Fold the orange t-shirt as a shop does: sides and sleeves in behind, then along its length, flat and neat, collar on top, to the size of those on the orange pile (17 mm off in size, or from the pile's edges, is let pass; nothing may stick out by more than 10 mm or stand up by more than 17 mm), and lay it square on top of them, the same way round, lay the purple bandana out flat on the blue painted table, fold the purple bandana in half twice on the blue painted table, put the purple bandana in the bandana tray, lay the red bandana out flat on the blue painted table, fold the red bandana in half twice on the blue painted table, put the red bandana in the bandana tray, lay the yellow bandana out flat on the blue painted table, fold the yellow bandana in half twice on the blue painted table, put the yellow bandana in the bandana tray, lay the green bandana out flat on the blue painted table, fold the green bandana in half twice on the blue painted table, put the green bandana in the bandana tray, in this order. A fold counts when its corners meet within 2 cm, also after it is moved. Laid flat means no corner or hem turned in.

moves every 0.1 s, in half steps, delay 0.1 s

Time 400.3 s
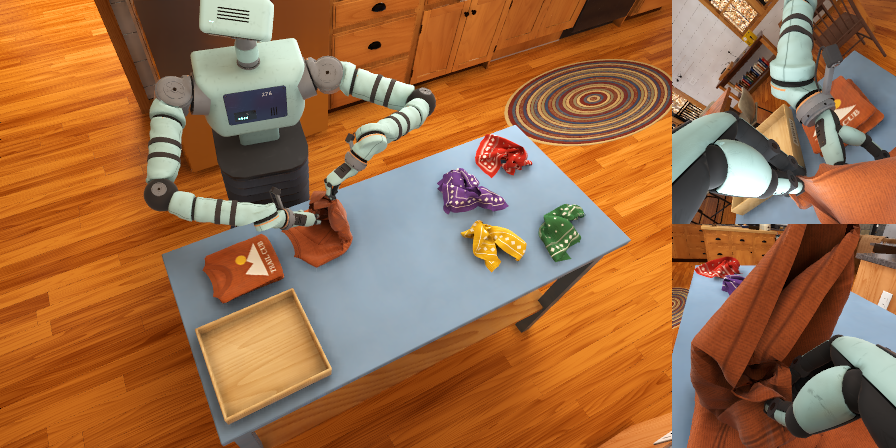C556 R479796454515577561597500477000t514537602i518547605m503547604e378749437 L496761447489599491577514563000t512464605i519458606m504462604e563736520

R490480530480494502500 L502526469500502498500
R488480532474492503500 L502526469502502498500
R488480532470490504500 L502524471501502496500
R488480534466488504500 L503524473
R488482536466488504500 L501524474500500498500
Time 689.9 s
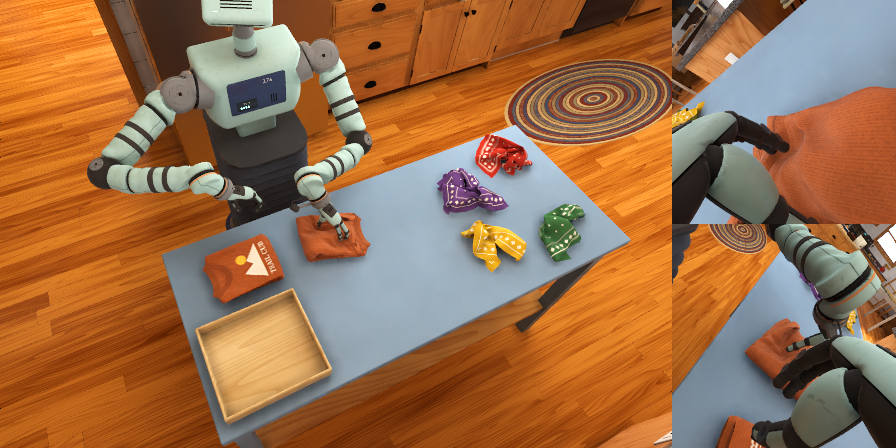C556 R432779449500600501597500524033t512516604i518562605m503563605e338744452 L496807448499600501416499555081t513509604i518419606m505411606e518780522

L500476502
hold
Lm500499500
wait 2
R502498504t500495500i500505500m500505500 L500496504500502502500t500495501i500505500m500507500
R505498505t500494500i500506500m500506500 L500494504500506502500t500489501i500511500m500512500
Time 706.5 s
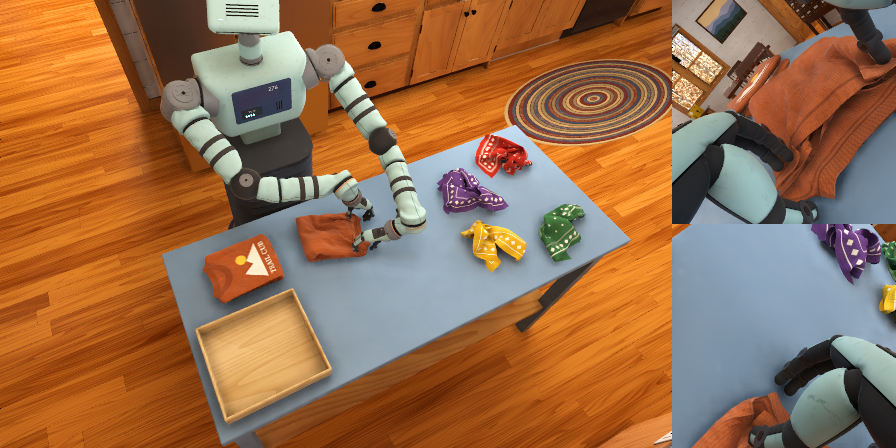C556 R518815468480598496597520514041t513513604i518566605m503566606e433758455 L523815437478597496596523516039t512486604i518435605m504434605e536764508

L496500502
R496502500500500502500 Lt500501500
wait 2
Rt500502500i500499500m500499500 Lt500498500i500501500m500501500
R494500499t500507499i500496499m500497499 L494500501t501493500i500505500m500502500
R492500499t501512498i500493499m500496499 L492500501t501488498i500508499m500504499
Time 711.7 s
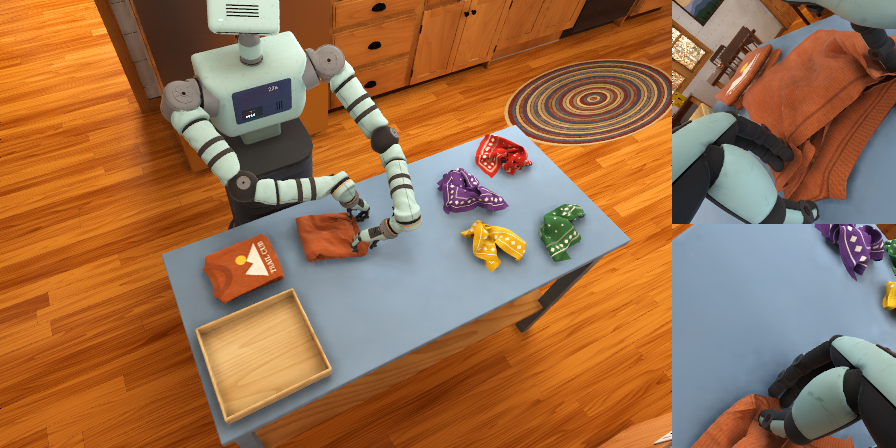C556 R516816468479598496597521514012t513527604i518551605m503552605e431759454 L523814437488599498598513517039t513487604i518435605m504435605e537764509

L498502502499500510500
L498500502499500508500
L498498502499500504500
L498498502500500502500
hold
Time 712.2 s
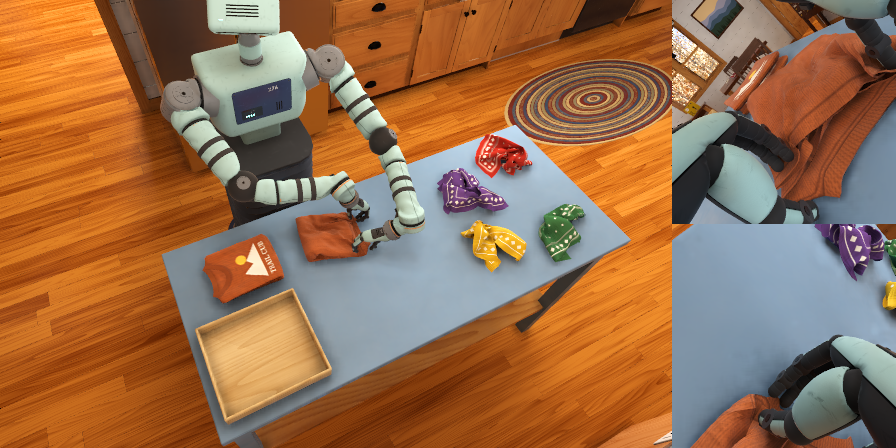C556 R516816468479598496597521514012t513527604i518551605m503552605e431759454 L523815437480598497597520516039t513487604i518434605m504435605e536764508

hold
hold
Lt500501500
hold
L496498502
L496500502t500501501
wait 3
L496502500t500501500
hold
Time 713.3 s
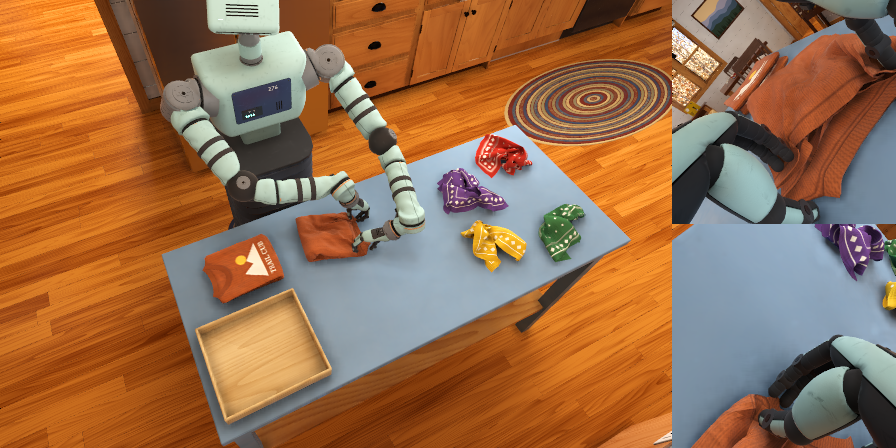C556 R516816468479598496597521514012t513527604i518551605m503552605e431759454 L523815437480598497597520516040t513487605i518434605m504435605e536764508

L496502502
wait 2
L496502502t500498500i500501500
L494502503t500494499i500504499m500502499
L492502501t500488498i500508499m500504499
L492502501
L492502501t501486498i500508499m500505500
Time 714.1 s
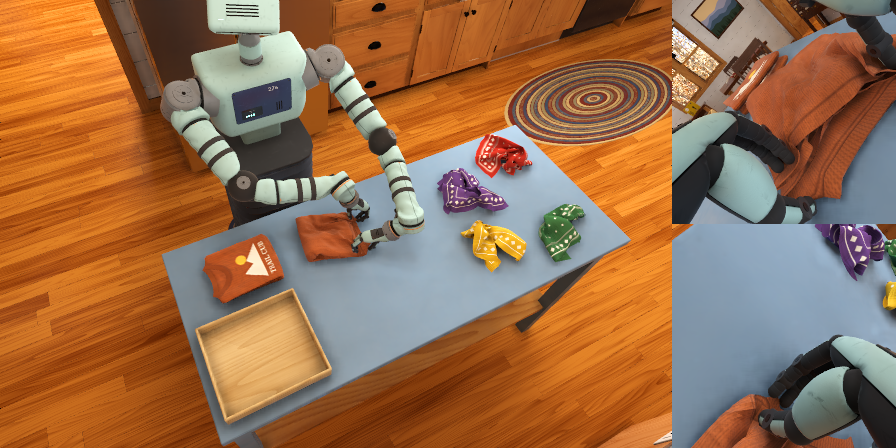C556 R516816468479598496597521514012t513527604i517551605m503552605e431759454 L523815437480598497597520516030t513481604i518439605m504437604e535764508

Lt501488497i500508498m500506499
L494498503t501490497i500508498m500506499
L492498503t500492498i500507499m500506499
hold
L494498501i500504500m500504500
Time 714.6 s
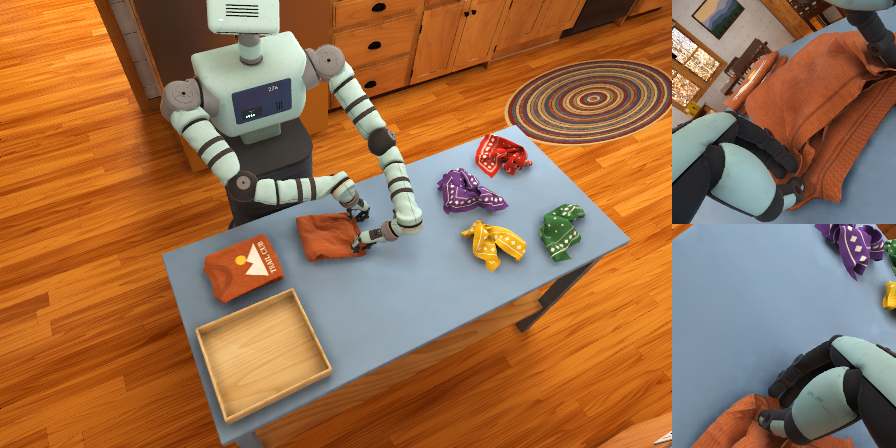C556 R516816468479598496597521514012t513527604i518551605m503552605e431759454 L521816437480598497596521516007t514466601i518449603m504444603e535765508

L494498501t500497499i500504499m500504500
L494498501t500498500
Lt500500501i500501500
Lt500503502i500499501m500501501
Lt500504502i500498501m500500501
Lt500504502i500498501
Lt500504501
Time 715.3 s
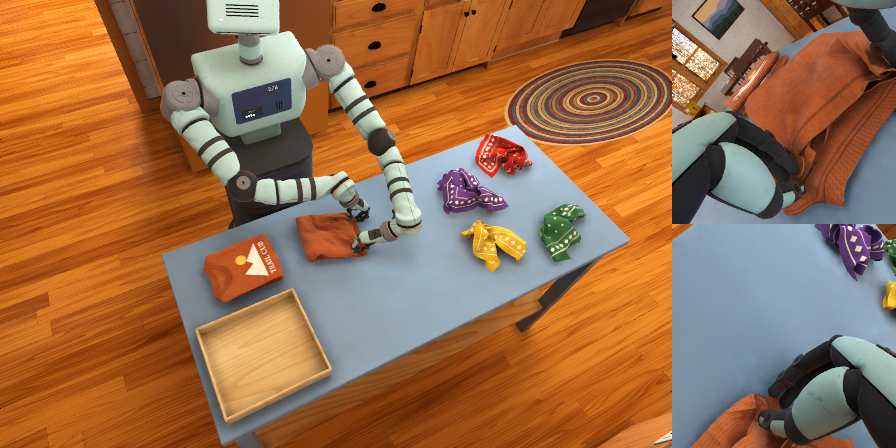C556 R516816468479598496597521514012t513527604i518551605m503552605e431759454 L521816437480598497596521516005t513467603i518451604m504448604e535765508

L496496502500500498500t500504501i500498501
L496492502500500496500t500506501i500496501m500499501
L496486502501500494500t499506501i500496501m500498501
L496484500501500492500t499506501i500494501m500496501
L498482500497502494500t500510501i500490501m500491500
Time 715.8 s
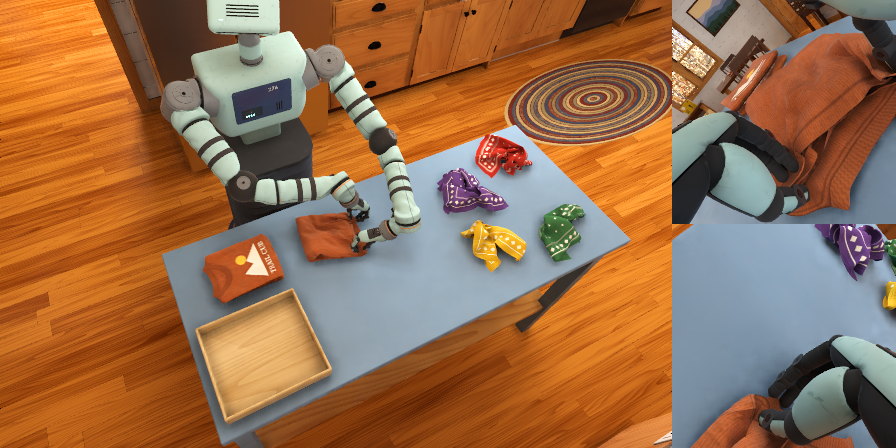C556 R516816468479598496597521514012t513527604i518551605m503552605e431759454 L521814437483599497597517516014t513474604i518447605m504447605e536765509

L498480500496504497500
L498480500494504497500
L498480498492506497500t500503500
L500484498492506497500
L500488496494504499500t500502500
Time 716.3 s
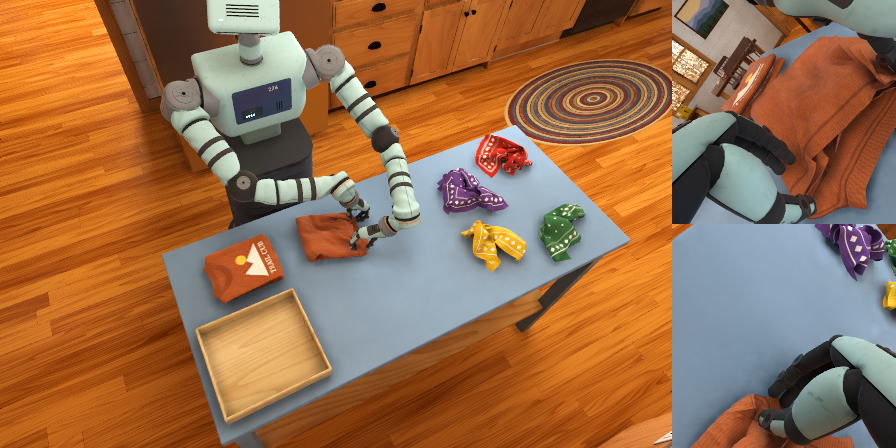C556 R516816468479598496597521514012t513527604i518551605m503552605e431759454 L521810436486599492598514511032t513482605i518438606m504438605e538764510

L500492496494506499500i500499500m500499500
L500496496492508499500
L500498496490508501500
L500500496490508501500
L500500498492508501500
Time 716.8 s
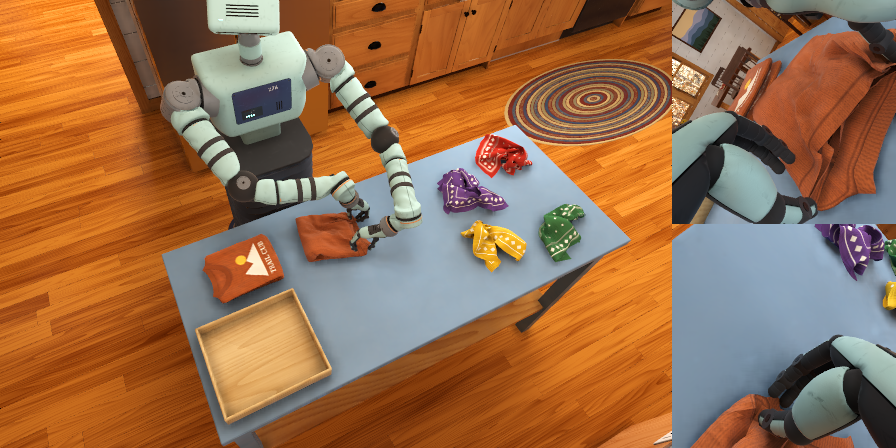C556 R516816468479598496597521514012t513527604i518551605m503552605e431759454 L522810434486598485599515504034t513484605i518437606m504437605e537764510

L500500498494508501500
L498502498494506501500
L498502498496504500500
L498502500
L498506502
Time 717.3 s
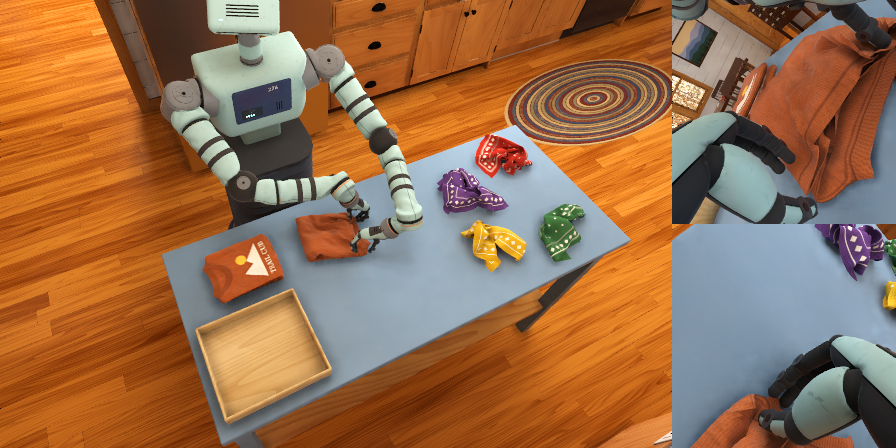C556 R516816468479598496597521514012t513527604i518551605m503552605e431759454 L522811433484597481599516497034t513484605i518437606m504437605e536764508

L496510502
L496510500
L498510500
L498510502
L496506502
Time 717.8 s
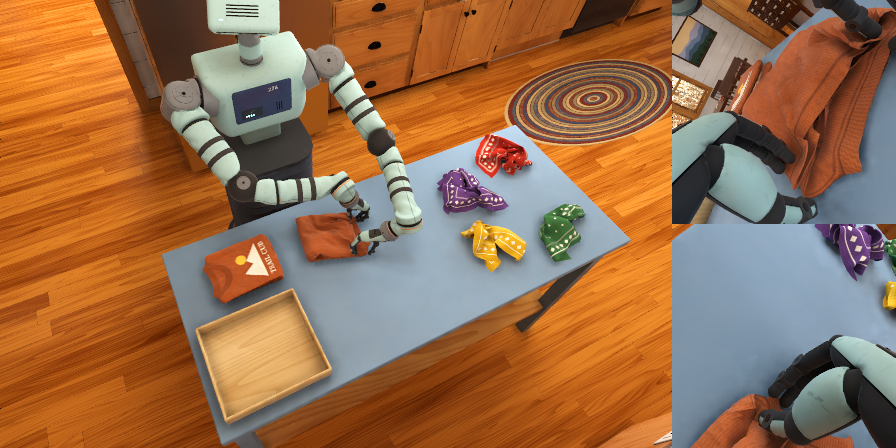C556 R516816468479598496597521514012t513527604i518551605m503552605e431759454 L522814433484597481599516497034t513484605i518437606m504437605e534764507

L498502502
L498500502
Lt500501500
R498498500
Li500500499
Lt500502500
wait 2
L496500502
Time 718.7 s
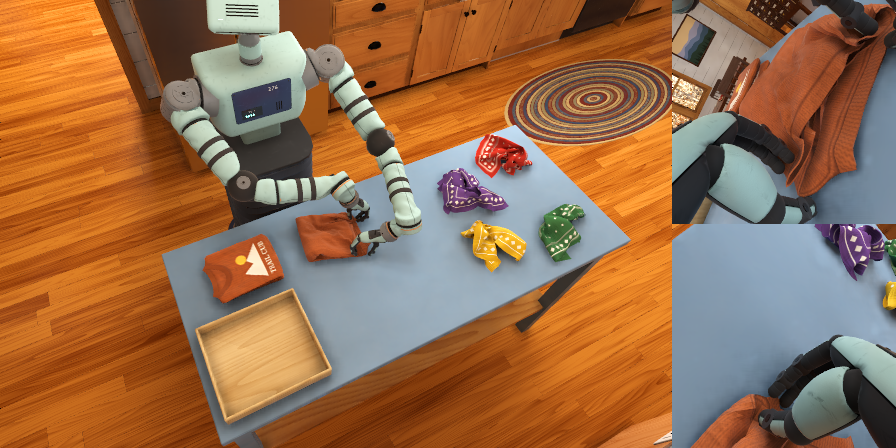C556 R516816468479598496597521514012t513527604i518551605m503552605e431759454 L522815433484597481599516497034t512484604i518437605m504437605e534765507

hold
hold
Lt501502500i500500501
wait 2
L498502502
L498504502t501500500i500501500m500501500
L496504502t501497500i500503499
L494504501t501493500i500506499m500503500
L492504501t501487498i500509498m500504499
hold
L492504503t502487497i500509498m500505499
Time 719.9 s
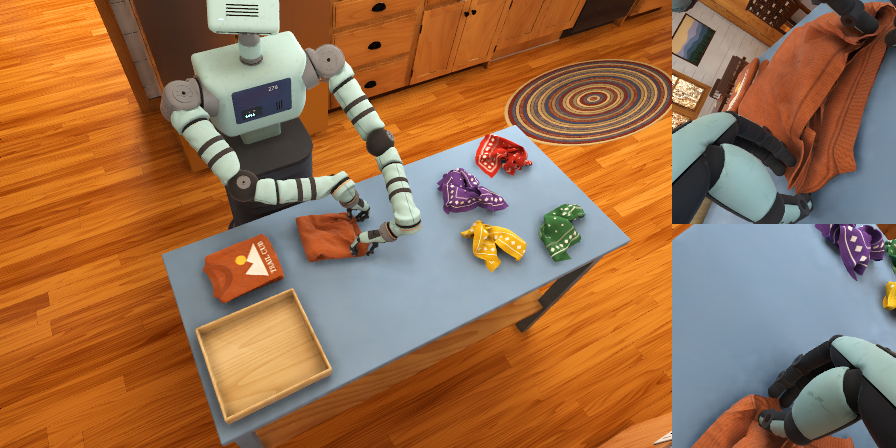C556 R516816468479598496597521514012t513527604i518551605m503552605e431759454 L522816433484597481599516497023t512477603i518442604m504440605e534765507

Lt501490497i500509498m500505499
L494500503
L494502503t500495499i500507499m500503500
Li499506499m500503500
L496502502t500496500i499507499m500503500
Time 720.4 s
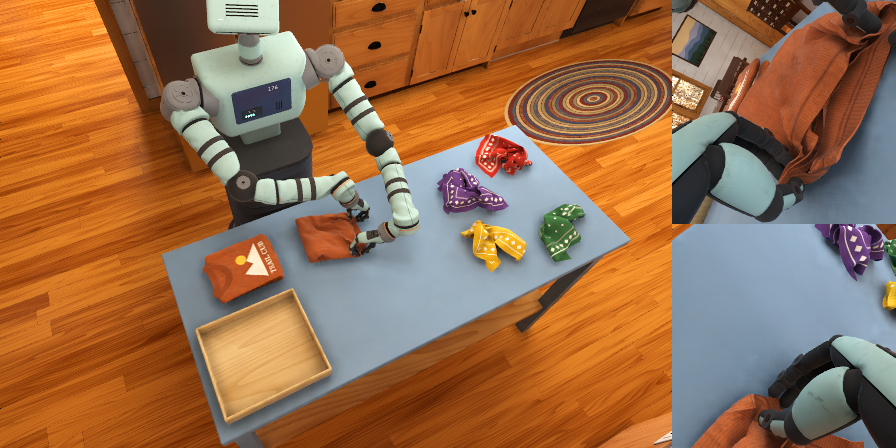C556 R516816468479598496597521514012t513527604i518551605m503552605e431759454 L520816433484597481599516497007t514467601i518448603m504446604e534765507

Lt500497500
Lt500499500i500504499
Lt500501501i500503500m500500501
Lt500503501i501502500
Lt499504502i501501501m500499501
hold
Lt500503501
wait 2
Lt500501500
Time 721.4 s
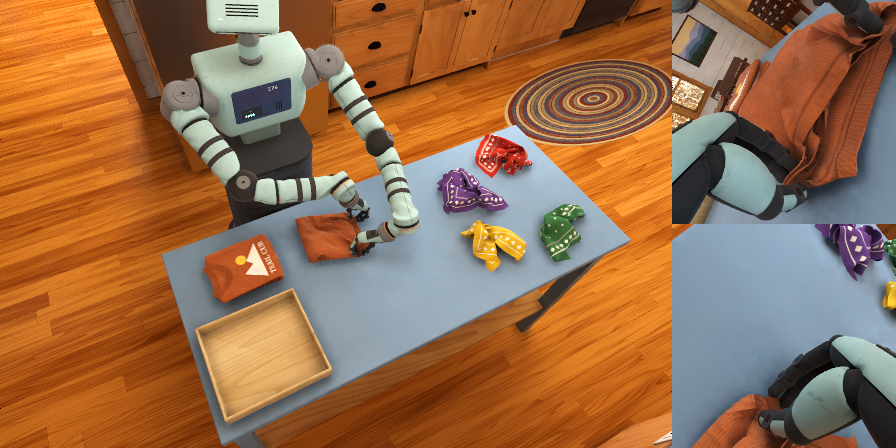C556 R516816468479598496597521514012t513527604i518551605m503552605e431759454 L520816433483597481599516497011t513472604i518450605m504448605e534765507

Li500500501
hold
Lt500501500
Li500499500
Rt500503499i500499500m500499500 L496504502t500497500i500501499m500501500
R494500499t501509498i500496499m500497500 L494504503t501492498i500505498m500503499
R492502499t501514496i500492498m500495499 L494504503t501486496i500508497m500505499
R492500499t501514495i500492497m500495498 L494502503t501487495i500508497
R494500501i500493498m500496499 L494502503t501490496i499508497m500503499
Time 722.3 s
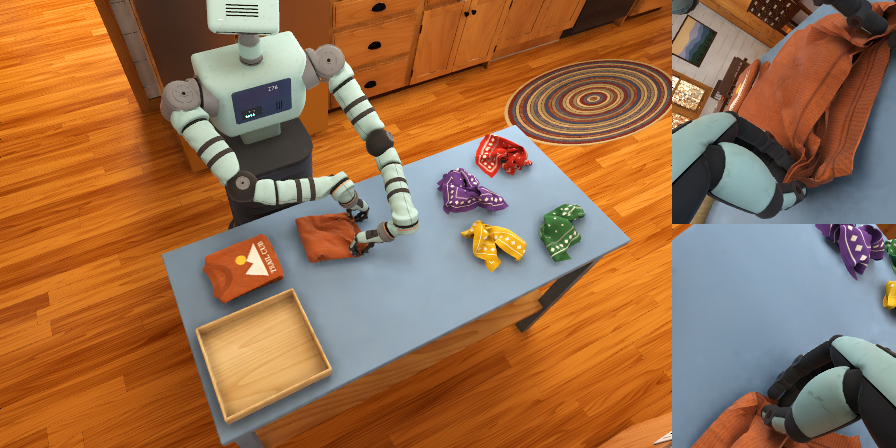C556 R515816468479598496597521514003t514533603i518548604m503549604e430759453 L520816433483597481599516497004t513467603i518452604m504450604e534766507

R496500500t501507497m500497499 Lm500502499
L498500502
Ri499495498
Rt501506498m500498499 Lt502492497i500508498m500501500
R496500500
Lt502491497
Li500508497m500502500
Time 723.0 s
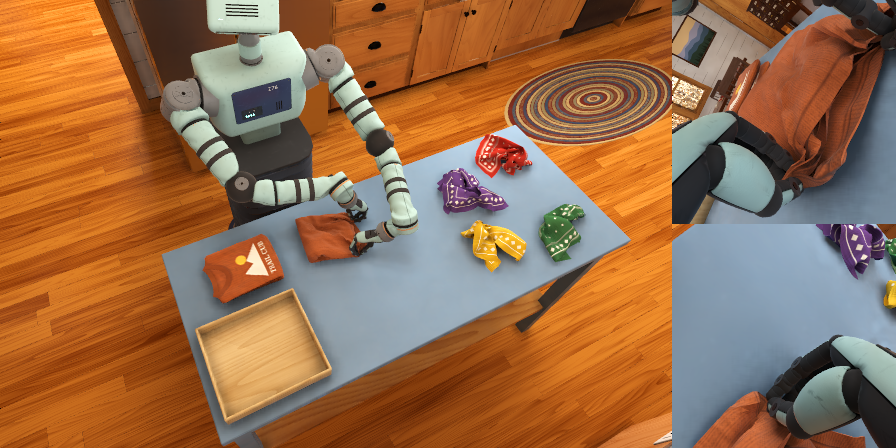C556 R515816468479598496597521514000t513538601i517545603m503546604e430759453 L519816434484597481599516497000t513465602i517453604m504453603e534766508

R498502500t502506498i500494498m500497499 Li500509497
Lt502490496
Lm500502499
Rt502507497 Lt501489496
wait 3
R496498500 L496500502
R496496500 L496496502
R496492500 L496492502
R494486501 L496488502
R494482501 L494482501t501491497i499508497
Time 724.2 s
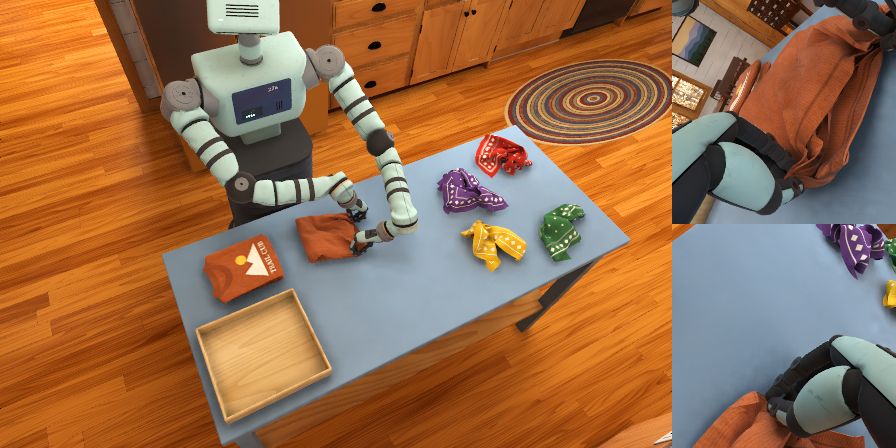C556 R514816467479598496597521514000t513539601i518545604m503545603e429759453 L519815433484597481599516497000t513465603i518453605m504454604e534766508

R494480501 L492478501t501496499i500505499m500500501
R494478501 L494478503t501498500i500504499
R494480503 L494480503t501497499
R494482503 L494482501i499505499
R496484500 L496484500
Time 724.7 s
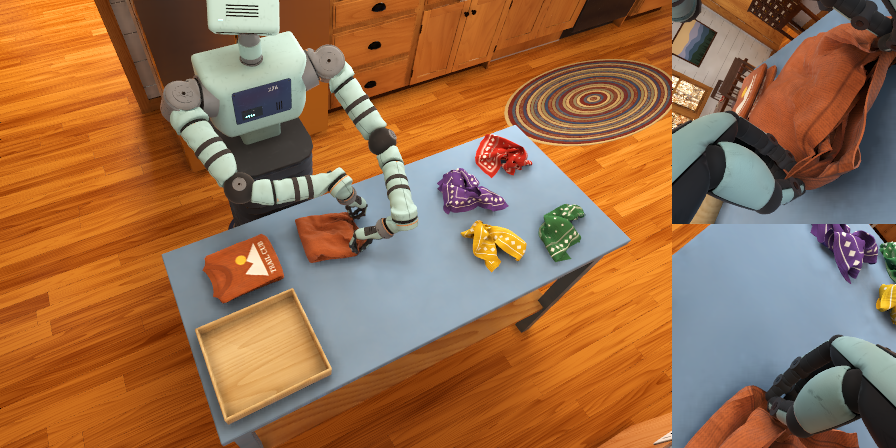C556 R514811467479598496597521514000t513539601i518545604m503545603e429757451 L518811434484597481599516497000t513466603i518454605m504454605e536765509

R496486500 L496486502
R496490500 L496490502t501495499m500501500
Li500504498
hold
Lt501494498i500505498m500501499
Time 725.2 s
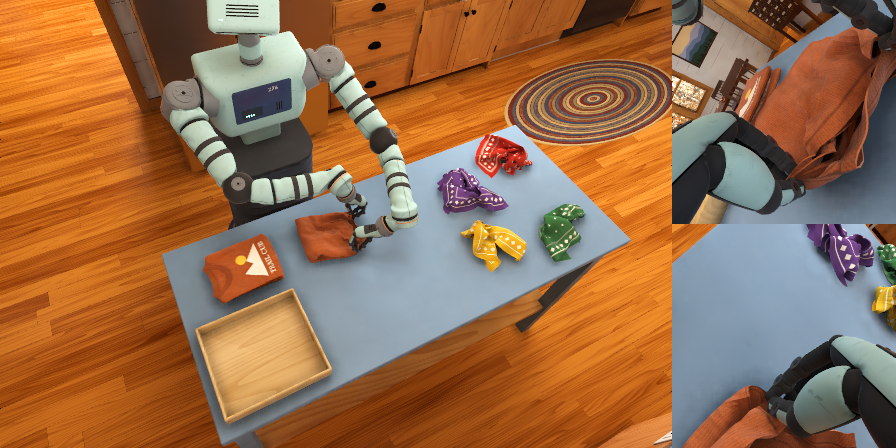C556 R513809467479598496597521514000t513539601i518545604m503545603e428756450 L518808433484597481599516497000t512467604i517454605m504454605e536765509

hold
Rt502509497i499492497m501497499 Lt501493498i500506498m500502499
R494494501t502511495i499491496 L494494501i500507498
R492490501500498498500i499490496m501496499 L494490501500498498500t501492497
R490484499501498496500t502512495m500495498 L490484501502498498500i499507497
R488480499501498496500 L488480501504496498500m500502499
R484476500501498496500 L486476502503496496500
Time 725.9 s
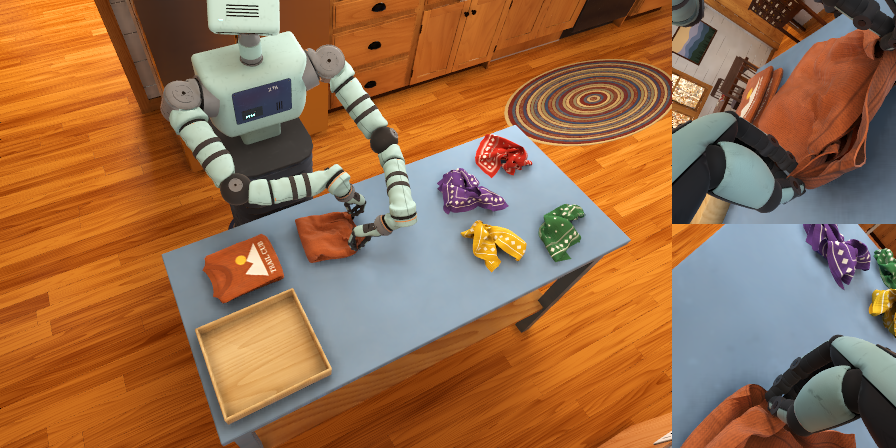C556 R512807467481598497597519515000t512540601i518544604m504545604e427755448 L517806433485597482599515499000t513466604i518454605m503455604e537765510

R482474500501498494500i499489495 L484474502503496496500
R482470498501498494500t503512494m501494497 L482472500503494496500
R480468499501498494500 L482470500503494496500
R479468497501498494500 L480468500503496496500
R479470497501498494500 L480468500505496495500
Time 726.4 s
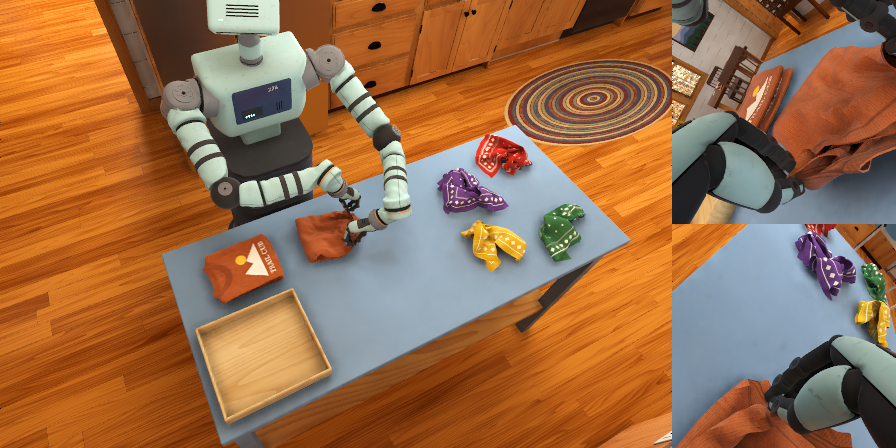C556 R508800467487599497598513517000t513540601i519544604m504545604e421754444 L513800433490598485599510504000t512466603i518454605m503455604e539763510

R480470499501498494500 L482470500505494495500
R482472500501498496500 L484472502503494496500
R484476500501498496500 L486476502504496498500
R486480500501498496500 L488480501502498498500
R490484499502498498500 L490484501502498498500
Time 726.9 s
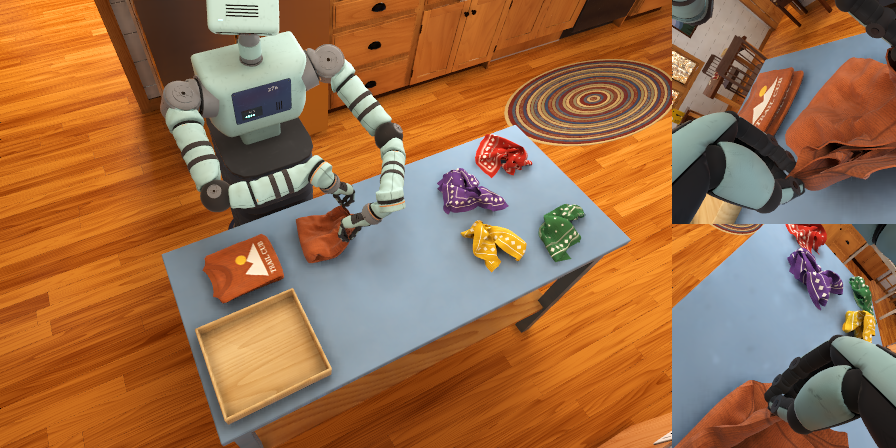C556 R504793466492600498598509519000t513540601i519544604m504545604e415752440 L510793433495599488599506509000t512466603i518454605m503455604e540760509

R494488501 L494488501
hold
R498496500500500498500
hold
R496498502
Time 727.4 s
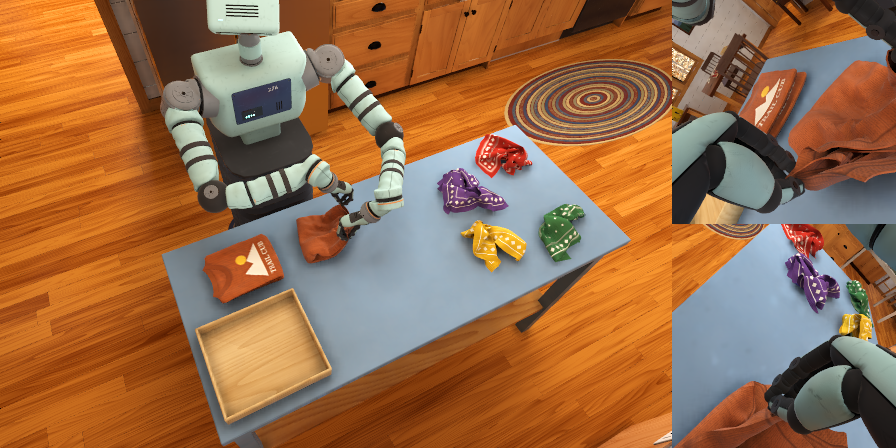C556 R503791466493600499598507520000t513541601i519544604m504545604e414752439 L509791433496599489599505510000t512466603i518454605m503455604e540758509

hold
hold
R500498502 L498500502
R500502502500498500500 L500502502
R502506504 L502504502
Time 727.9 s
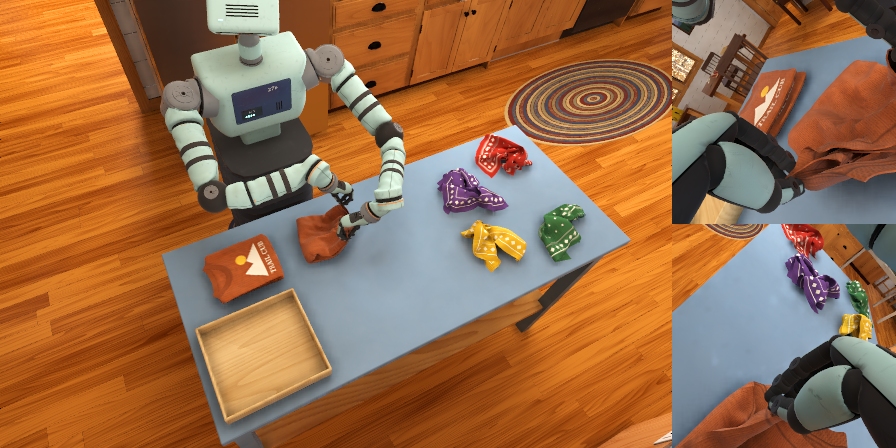C556 R503792466493600499598507520000t513541601i519544604m504545604e413752439 L509792433496599489599506510000t512466603i518454605m503455604e540759509

R507510505498498500500 L504508501498500500500
R509514505498496502500 L506514503498502502500
R509516507500496502500 L508516503498502502500
R511518507500496500500 L510518503498502502500
R513520508500494500500 L510520503498502502500
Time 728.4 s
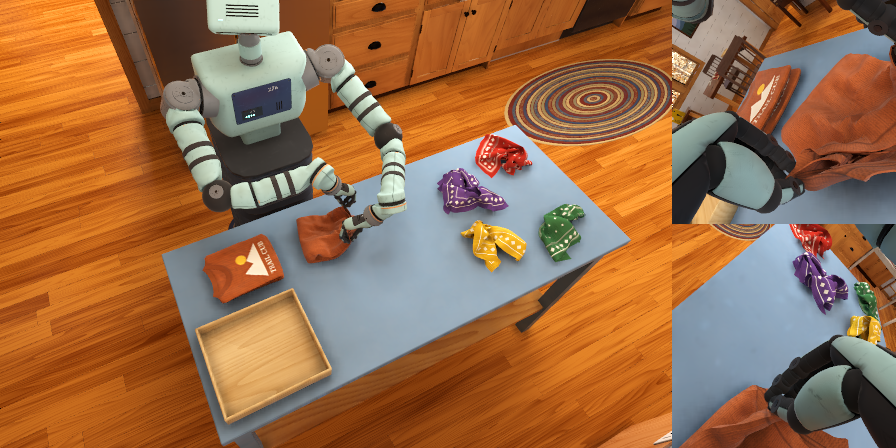C556 R505796467492600498597508524000t513541601i519544604m504545604e416754441 L511796433494599488599507508000t512466603i518454605m503455604e540760510

R513522508500494500500 L510522503498502502500
R513524508498494500500 L512522502496502502500
R513524506498494500500 L512522502496502502500
R513522506500494502500 L513524504498502502500
R513522506500496502500 L511524505498502502500
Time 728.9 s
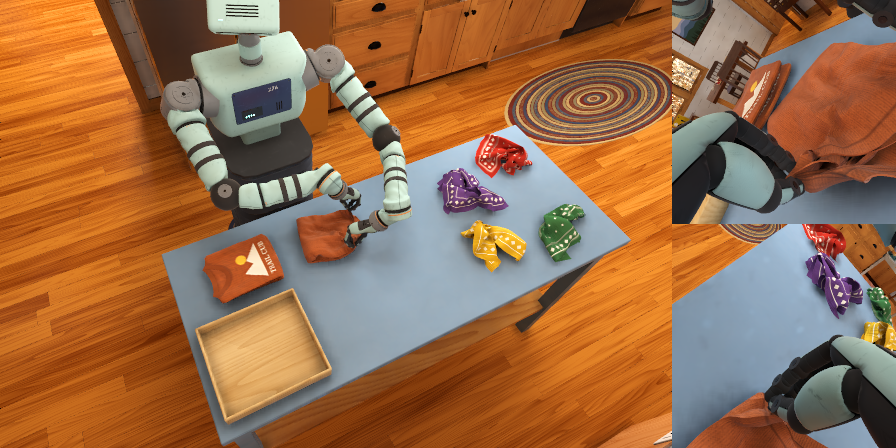C556 R510803469491600497595509529000t513541601i519544604m504545604e420757445 L515803434491599486599510506000t512466603i518454605m503455604e539763510

R513522508498496500500 L510520503498502502500
R511520507498494500500 L510518501498502500500
R509516507 L508516501498502500500
R507514505500496500500 L506514503498502502500
R504512503 L504510503
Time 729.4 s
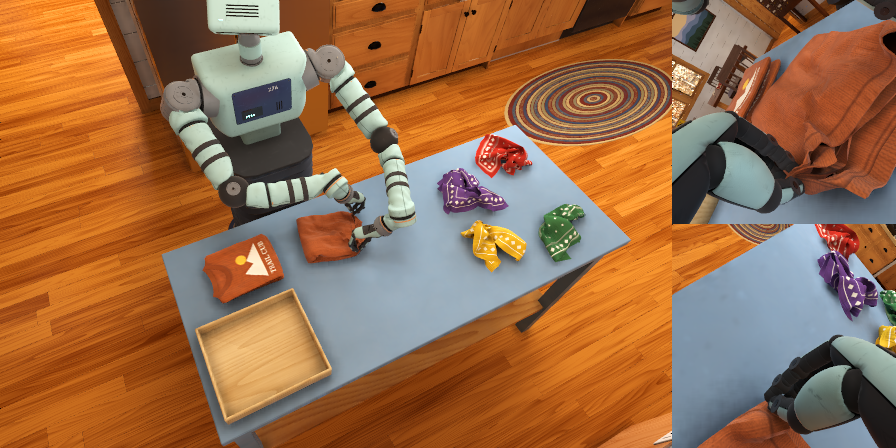C556 R514810470490599496594511533000t513541601i519544604m504545604e425759449 L518809434488598485599513504000t512466603i518454605m503455604e537765510

R504506503500498500500 L502506502
R502502504 L500502502
L498500502
L498498502
L498496500498502500500
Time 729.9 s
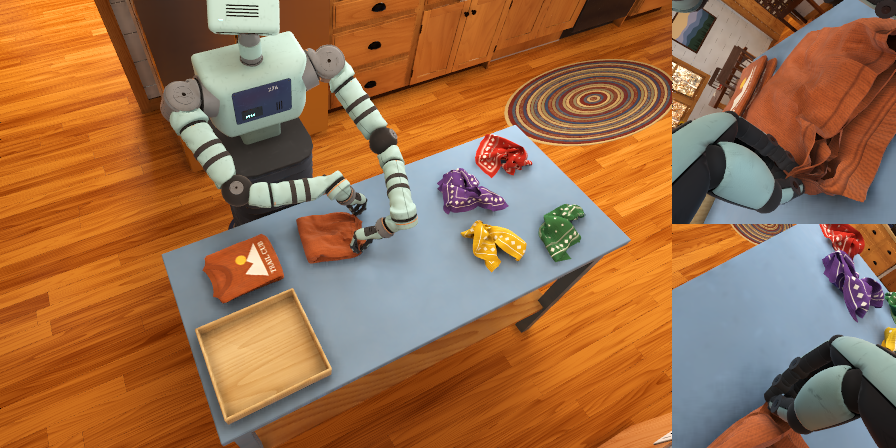C556 R515812471490599496593511535000t513541601i519544604m504545604e426760451 L519812434488598484599513503000t512466603i518454605m503455604e536766510

hold
L498496502500500500500
hold
R498498500500498500500
R498500500
R498500502500496500500
